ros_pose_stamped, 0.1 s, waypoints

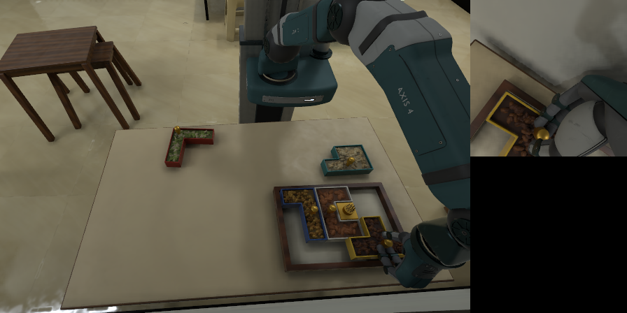R 640 166 854, -58 6 -81, 81 -8 -58, 14, tips 15 28 125, 24 57 125, 7 56 126. Base. Camera 744 -146 1346, -56 -1 -83, 0 100 -1
pose: {position: {x: 0.6399, y: 0.1661, z: 0.8541}, orientation: {x: -0.705, y: -0.639, z: 0.204, w: 0.230}}
gripper: {position: 0.0135}
thumb: {thumb_x: 0.0154, thumb_y: 0.0277, thumb_z: 0.1247}
index: {index_x: 0.0241, index_y: 0.0568, index_z: 0.1254}
middle: {middle_x: 0.0067, middle_y: 0.0557, middle_z: 0.1257}
base: {forward: 0.0000, left: 0.0000, turn_left: 0.000}

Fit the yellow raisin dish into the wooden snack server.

pose: {position: {x: 0.6419, y: 0.1681, z: 0.8441}, orientation: {x: -0.705, y: -0.639, z: 0.203, w: 0.231}}
gripper: {position: 0.0006}
thumb: {thumb_x: 0.0160, thumb_y: 0.0347, thumb_z: 0.1228}
index: {index_x: 0.0236, index_y: 0.0547, index_z: 0.1249}
middle: {middle_x: 0.0064, middle_y: 0.0517, middle_z: 0.1239}
